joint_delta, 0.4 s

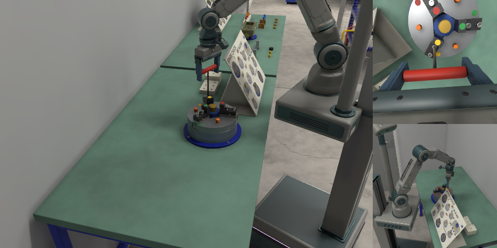R joints -32 25 17 101 -8 56 -124, 413 352 1087, 0 1 -100, 7 100 1, 95. Torso joints 595. Base. Camera -357 1366 1679, 56 -62 -55, -76 -65 -4

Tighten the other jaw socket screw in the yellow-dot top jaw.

R498505498503496493505490 B500500500
